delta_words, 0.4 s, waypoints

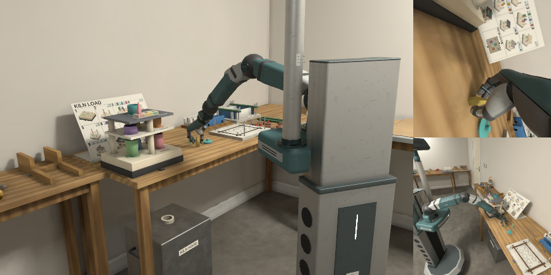R -64 492 1806, 17 92 35, -90 0 44, 28, tips 15 25 124, 21 68 125, 4 69 126. Base. Camera 1326, -1 25 97, 100 3 0

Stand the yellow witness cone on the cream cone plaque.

R right 0 close 15t500508500i500493500m500491499 B500500500
